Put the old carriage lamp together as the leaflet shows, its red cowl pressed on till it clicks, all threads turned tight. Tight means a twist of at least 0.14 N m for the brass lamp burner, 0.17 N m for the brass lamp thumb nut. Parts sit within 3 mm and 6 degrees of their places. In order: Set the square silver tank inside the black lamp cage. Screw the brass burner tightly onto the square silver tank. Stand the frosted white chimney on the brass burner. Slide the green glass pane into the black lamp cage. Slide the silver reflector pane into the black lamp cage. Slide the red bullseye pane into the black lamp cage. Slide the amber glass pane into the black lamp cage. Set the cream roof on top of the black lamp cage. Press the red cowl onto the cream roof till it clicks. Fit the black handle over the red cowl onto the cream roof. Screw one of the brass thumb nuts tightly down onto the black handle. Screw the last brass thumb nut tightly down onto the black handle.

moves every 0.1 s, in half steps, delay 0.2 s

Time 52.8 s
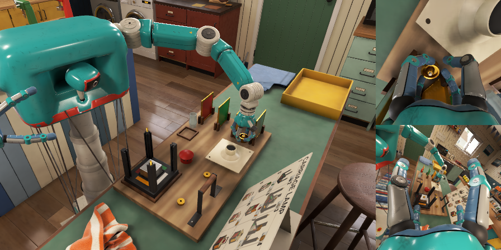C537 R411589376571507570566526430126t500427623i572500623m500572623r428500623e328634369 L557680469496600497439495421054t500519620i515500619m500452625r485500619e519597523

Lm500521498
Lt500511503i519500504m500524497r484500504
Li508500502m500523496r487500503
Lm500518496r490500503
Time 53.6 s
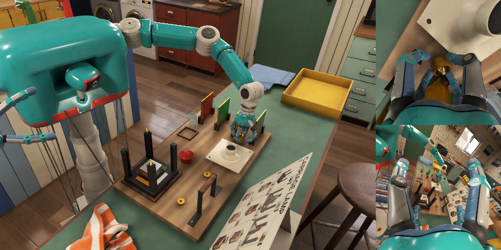C537 R411589376571507570566526430126t500427623i572500623m500572623r428500623e328634369 L557680469496600497439495421035t500528623i529500623m500480621r467500624e519597523

Lm500498501r502500500
L496508501m500497502r503500500
Lm500495502r504500500
L498508500m500495502r504500500
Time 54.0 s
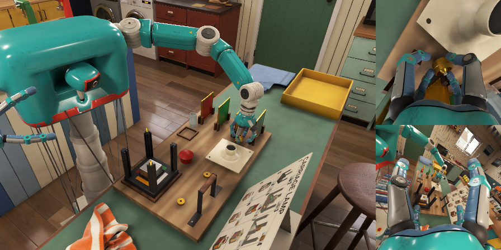C537 R411589376571507570566526430126t500427623i572500623m500572623r428500623e328634369 L557680469496600497439495421036t500528623i529500623m500479621r467500624e519597523

Lm500494501r505500499
L500508500500498498500r506500499
Lr507500499
Lr508500499
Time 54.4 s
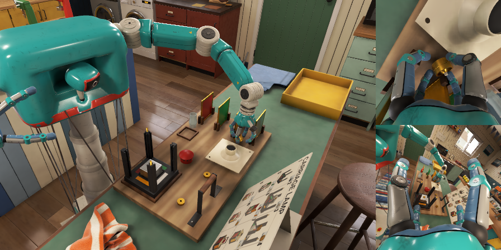C537 R411589376571507570566525430126t500427623i572500623m500572623r428500623e328634369 L556680469496600497439495421041t500528623i529500623m500474623r467500624e519597523

Lr508500499
Lr509500499
Lr509500499
Lr510500499
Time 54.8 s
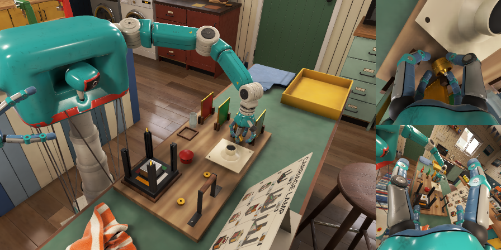C537 R411588376571507570566525430126t500427623i572500623m500572623r428500623e328634369 L556680469496600497440496420043t500529623i529500623m500472623r468500624e519597523

L502508498r510500498
Lr511500498
L502510498499498496500
Lr511500498
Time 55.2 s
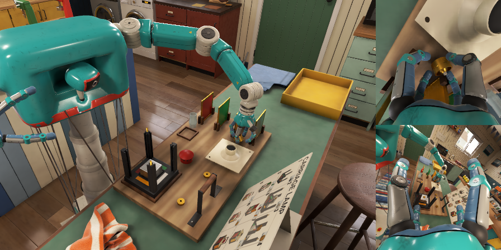C537 R411588376571507570566525430126t500427623i572500623m500572623r428500623e328634369 L556680469496600497440496420043t500529623i529500623m500472623r469500623e519597523

hold
L502512500500498498500
L502512502
L503512504500498498500r500500501
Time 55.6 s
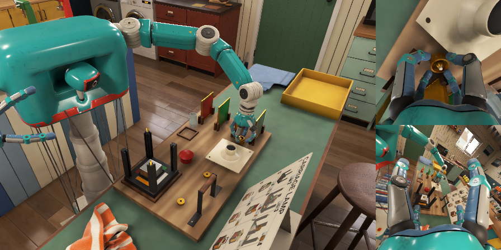C537 R411589376571507570566525430126t500427623i572500623m500572623r428500623e328634369 L556680468497600497441496420043t500529623i529500623m500472623r478500621e519597523

Lr499500502
Lr497500502
L503512504502498498500r496500503
Lr494500503
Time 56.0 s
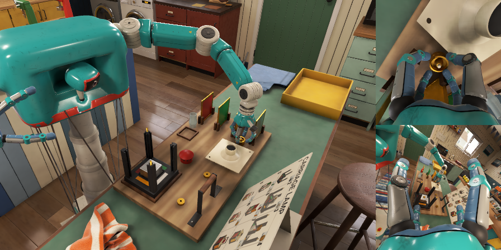C537 R411589376571507570566525430126t500427623i572500623m500572623r428500623e328634369 L556680468498600497442496419043t500529623i529500623m500472623r478500621e519597523

Lr494500503
Lr493500504
Lr491500504
Lr490500504
Lr490500504
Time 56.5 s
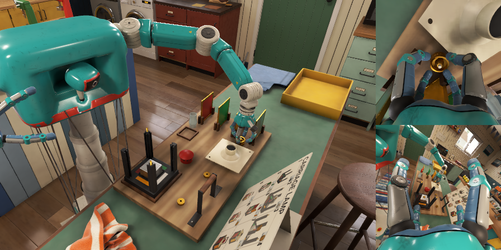C537 R411589376571507570566525430126t500427623i572500623m500572623r428500623e328634369 L557680468498600498442497418043t500529623i529500623m500472623r477500621e519597523

Lr490500504
Lr492500503
hold
Lr501500500
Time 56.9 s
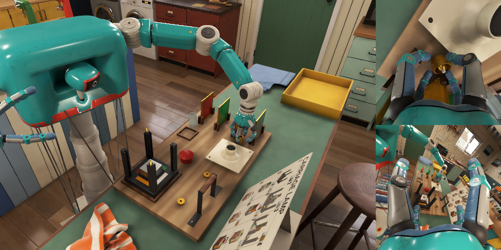C537 R411589376571507570566525430126t500427623i572500623m500572623r428500623e328634369 L557680469498600498442497418043t500529623i529500623m500472623r466500625e519597523

Lr503500499
Lr504500498
Lr505500498
Lr506500498
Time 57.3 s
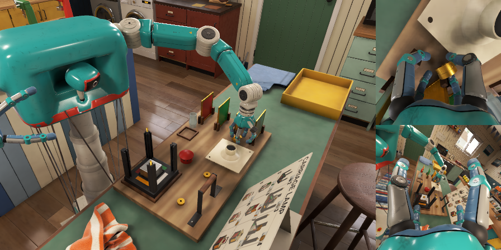C537 R411589376571507570566526430126t500427623i572500623m500572623r428500623e328634369 L557681469498600498442498419043t500529623i529500623m500472623r465500625e519597523

hold
hold
Lr503500499
hold
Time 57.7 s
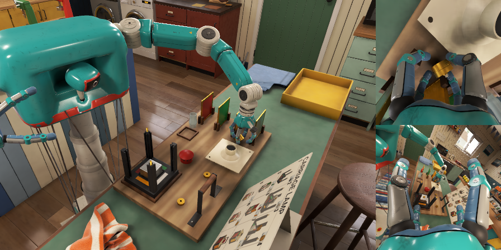C537 R411589376571507570566526430126t500427623i572500623m500572623r428500623e328634369 L557681469498600498442498418043t500529623i529500623m500472623r470500623e519597523

hold
hold
hold
Lr499500501
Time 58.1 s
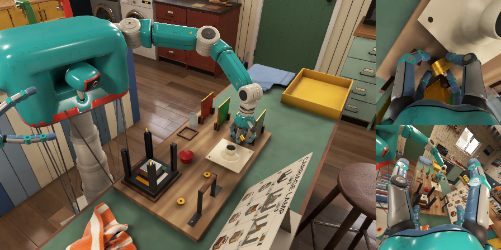C537 R411589376571507570566526430126t500427623i572500623m500572623r428500623e328634369 L557681469498600498442498418043t500529623i529500623m500472623r472500623e519597523

hold
hold
hold
hold
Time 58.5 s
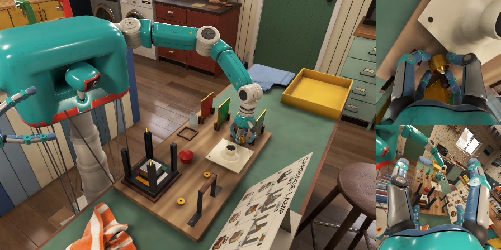C537 R411589376571507570566526430126t500427623i572500623m500572623r428500623e328634369 L557681469499600498442498418043t500529623i529500623m500472623r471500623e519597523

L500502500
L502502498498500498500
L502500498495500497500
L502500498493500495500
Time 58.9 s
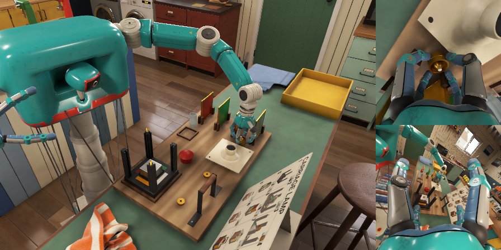C537 R411589376571507570566526430126t500427623i572500623m500572623r428500623e328634369 L557681469499600498442498419043t500529623i529500623m500472623r471500623e518597523

L501502496493500497500
L501502496495500497500
L502502498
L502502500498500498500
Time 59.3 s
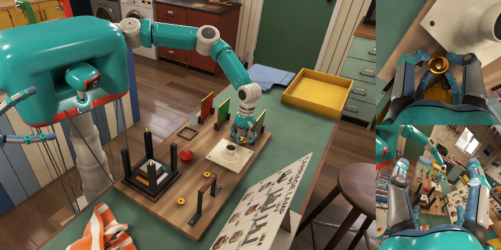C537 R411589376571507570566526430126t500427623i572500623m500572623r428500623e328634369 L558681468501600494442496419043t500529623i529500623m500472623r471500623e519597524

hold
hold
hold
L496500503500500502500t500495500i495500500m500505500r506500500
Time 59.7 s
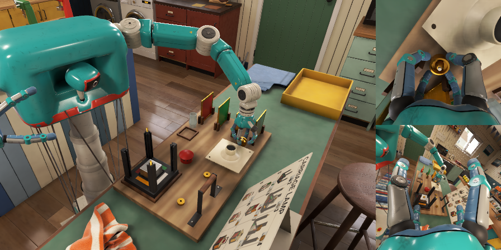C537 R411589376571507570566526430126t500427623i572500623m500572623r428500623e328634369 L558681467502600492442495419043t500529623i529500623m500472623r471500624e519597524

L494502503501500504500
Lt500495500i495500500r506500500
L496502501502500502500t500499500i495500500m500501500r502500499
Lt500497499i496500499m500504499r506500498
L498504500t500492497i489500496m500512496r513500495
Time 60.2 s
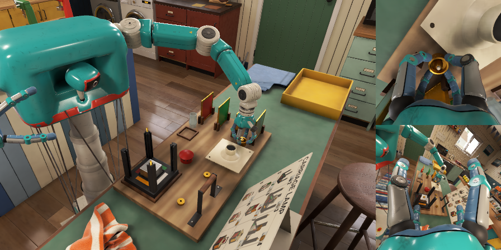C537 R411589376571507570566526430126t500427623i572500623m500572623r428500623e328634369 L557681467501600493442495419037t500525624i525500624m500475623r475500624e519597524

Lt500487494i483500492m500519492r520500491
Lt500490496i486500494m500515494r516500493
L500502502m500514494
L500498502r515500494
L498478502
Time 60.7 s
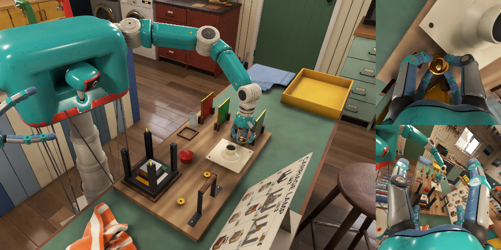C537 R411589376571507570566526430126t500427623i572500623m500572623r428500623e328634369 L557682467500600494442495419034t500524623i523500623m500476623r476500623e519597524

L498452500
L491422497500494500500e503448516
L480406491500486500500t500490496i486500494m500515494r516500494e499436518
L458408480500468500500t500488495i484500493m500517493r518500492
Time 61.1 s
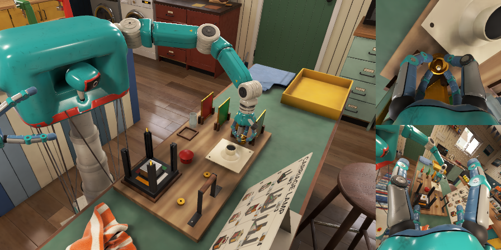C537 R412589376571507570566526430126t500427623i572500623m500572623r428500623e328633369 L557675467500600494443495418034t500524623i523500623m500476623r476500623e519591526

L438424469502452500500t500487494i482500491m500519491r520500491
L423442460502438502500t500486494i481500491r521500490
L411458454500428502500
L407466452500424500500
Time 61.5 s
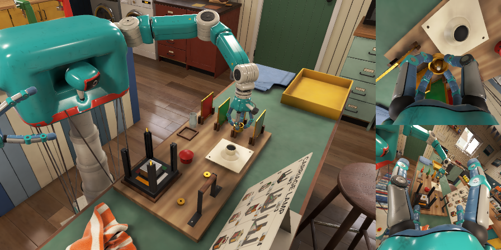C537 R411589376571507570566526430126t500427623i572500623m500572623r428500623e328633369 L547656461503600494467495406034t500523623i523500623m500476623r476500623e518580528

L407468452502424500500
L407466450502424502500
L407466450500422502500e487472447
L407468450500422500500e482468442
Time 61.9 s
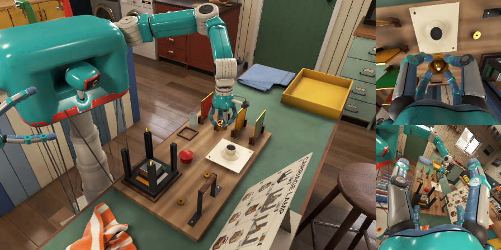C537 R411589376571507570566526430126t500427623i572500623m500572623r428500623e328633369 L528648450506600496522495403034t500523623i523500623m500476623r476500623e517574520

L407468452500424500500
L407466450500424502500
L407468450500422502500
L409468450502422500500
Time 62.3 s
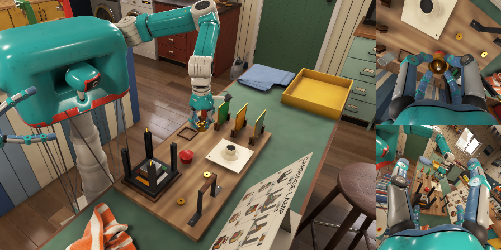C537 R411589376571507570566526430126t500427623i572500623m500572623r428500623e328634369 L508641439508600499571494430034t500523623i523500623m500476623r476500623e513568507

L409466450502424500500
L407468450500424500500
L407474452500424500500
L409494454500424500500
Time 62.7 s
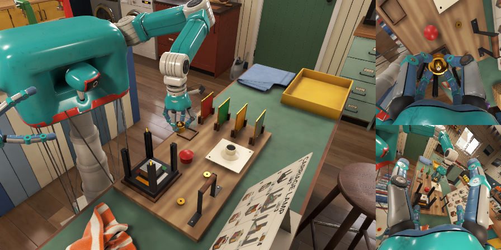C537 R411589376571507570566526430126t500427623i572500623m500572623r428500623e328634369 L488633427507600504598494480034t500523623i523500623m500476623r476500623e504562491

L418522457500430500500
L442562469500450500500
L469592483500472500500
L489604494500488500500t500491496i487500495m499514494r515500494
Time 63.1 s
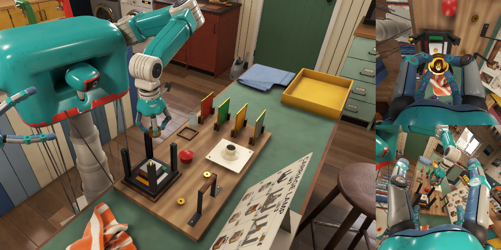C537 R411589376571507570566526430126t500427623i572500623m500572623r428500623e328634369 L470634417505600506595493532034t500523623i523500623m500476623r476500623e494563477

L498600498t500489496i485500494m499516493r517500493
L498578502t500488495i483500493m499518492r519500492
L498552502t500486494i481500491m499520491r521500491
L500526502t500488495i484500493m499517493r518500493
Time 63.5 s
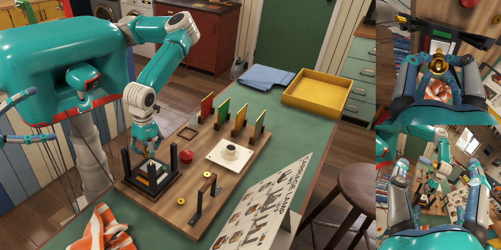C537 R411589376571507570566526430126t500427623i572500623m500572623r428500623e328634369 L467656416505600507592493539034t500524623i523500623m500476623r476500623e493575472

Lt500491496i487500494m499514494r515500494
Lm499514494
Lm499514494
L498502502i487500495m499514494
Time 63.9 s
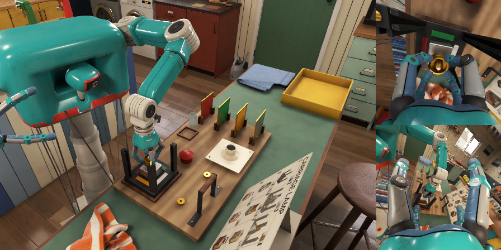C537 R411589376571507570566526430126t500427623i572500623m500572623r428500623e328634369 L467661416505600507592493539034t500524623i523500623m500476623r476500623e493576471

L501510504498500498500m499514494
L505518505496500499500m499514494e503496504
L503520504m499514494e500500500
L500518502498506500500m499514494e500506498
L498514502498546498500m499514494e502508500
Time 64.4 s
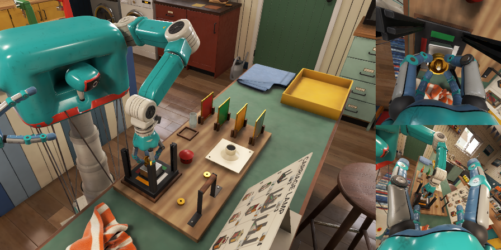C537 R411589376571507570566526430126t500427623i572500623m500572623r428500623e328633369 L468663416505600505592493539034t500524623i524500623m500476623r476500623e494576472

L500504502498588498500m499514494
L501504504498606500500t500489496i485500494m499516493r517500493
L501504504498610500500t500490497i487500495m498514495r515500495
L501502504498612500500t500490496i486500494m498515494r516500494
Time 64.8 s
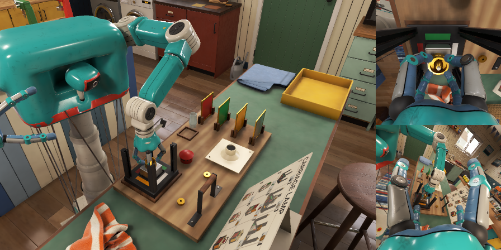C537 R411589376571507570566526430126t500427623i572500623m500572623r428500623e328634369 L468665416507600501600493497034t500524623i524500623m500476623r476500623e495578473

L501504504498612500500t500488495i484500493m498517492r518500492
L500504502498610500500t500487494i482500492m498519491r520500490
L500502502498610500500t500489496i484500494m498517493r518500492e510500511
L502502502498610498500t500487495i483500493m498519492r520500491
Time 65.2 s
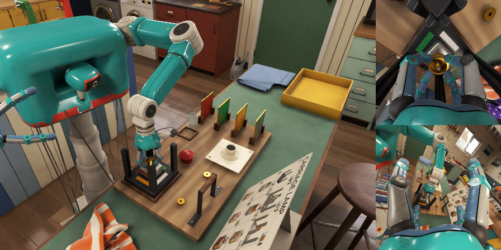C537 R411589376571507570566526430126t500427623i572500623m500572623r428500623e328634369 L468665417505600496565493424034t500524623i523500622m500476623r476500623e498580476

L502502502498612498500t500487494i482500492m498520491r521500490
L502502502498612500500t500488495i483500493m498518492r519500492
L502502502498610500500t500486494i482500492m498519491r521500491
L502502500498610500500m498519491
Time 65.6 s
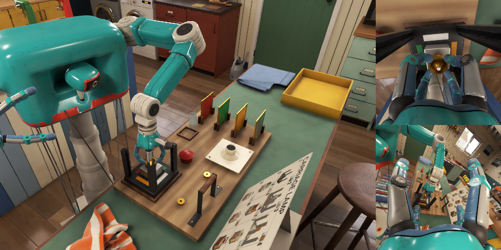C537 R411589376571507570566526430126t500427623i572500623m500572623r428500623e328633369 L468665417501600493488493401034t500524623i523500622m500476623r476500623e500581478

L502502500498612500500m498519491r521500490
L502502500498612500500m498519491
L502502500498612500500m498519491e500512498
L500504500498610500500m498519491
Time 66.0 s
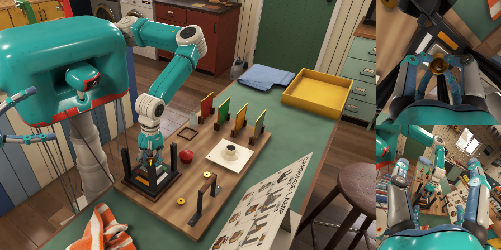C537 R411589376571507570566526430126t500427623i572500623m500572623r428500623e328633369 L468665417495600495419493442034t500524623i523500622m500476622r476500623e502585479

L500504500498610500500m498519492
L500504500498612500500m498519492
L500502500496612501500m498519492
L500502500496612501500m498519492e492502489
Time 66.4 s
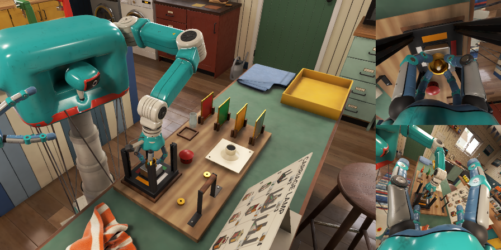C537 R411589376571507570566526430126t500427623i572500623m500572623r428500623e328633369 L468665416492600500402493520034t500524623i523500622m500477622r476500623e501588478

L498502500498612498500m498519491
L498502500498612498500m498519491
L498502498498610500500m498519491
L498502500498610500500t500490496i487501495m498513495r515501494
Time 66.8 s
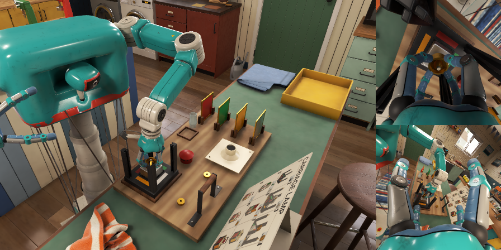C537 R411589376571507570566526430126t500427623i572500623m500572623r428500623e328633369 L468665416495600505449493586034t500524623i523500622m500476622r476500623e499589476

L498504500498604500500i486501495m498514494
L498502500498566500500i487501495m498514495
Li486501494m498515494
L500502502i487501495m498514495
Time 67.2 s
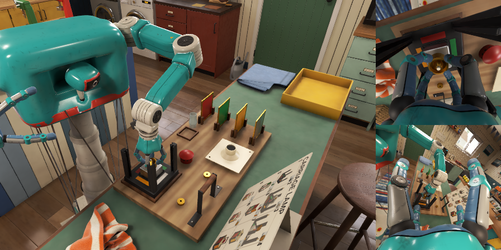C537 R411589376571507570566526430126t500427623i572500623m500572623r428500623e328633369 L468665416500600507523493597034t500524623i524500623m500476622r476500623e498590475

Lm498514494
Lt500493497i490500496m498511496r511500496
Lt500498499i496500499m499504499r504500499
L500500502500498500500t500501500i501500500m500499500r499500500
L500500500500494500500t500502500i502500500m500498500r498500500
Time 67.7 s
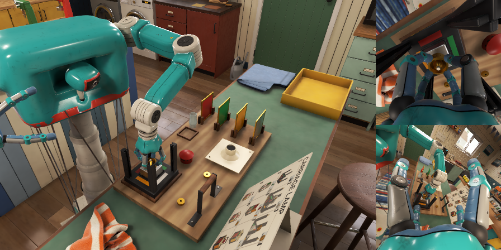C537 R411589376571507570566526430126t500427623i572500623m500572623r428500623e328633369 L468665416500600507526493596035t500524623i524500623m500476623r476500623e498590475

L500500500500486500500t500503500i503500500m500497500r497500500
L498502502498448498500t500503500i503500500m500497500r497500500
L500504502498406498500r497500500e508490509
L500504502496388499500i502500500r497500500
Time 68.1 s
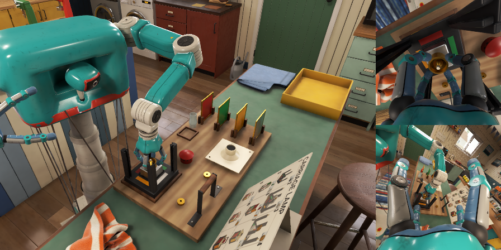C537 R411589376571507570566526430126t500427623i572500623m500572623r428500623e328633369 L468665416499600506508494599041t500527623i527500623m500473623r473500623e499590475

L498504502495384497500t500501500m500499500
L499504504497384494500t500501500m500499500
L498504502499384494500
L498502500502384498500m500499500
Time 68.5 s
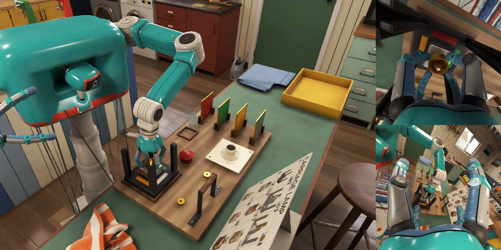C537 R411589376571507570566526430126t500427623i572500623m500572623r428500623e328633369 L469666416499600501430499572044t500529623i529500623m500471623r470500624e500588477

L498502500502384500500
L498502502502384500500
L498502502502382500500
L498502502502382500500
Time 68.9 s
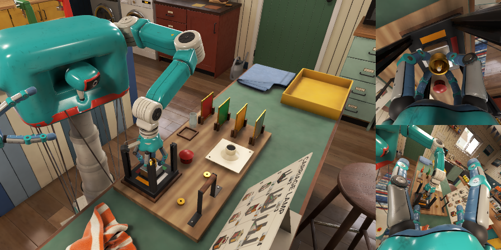C537 R411589376571507570566526430126t500427623i572500623m500572623r428500623e328633369 L468666416500600500400500493045t500529623i529500623m500470623r470500624e500587477

L498502502502384500500e495488495
L498500502502384500500
L498500500502384500500
L498502500502384500500
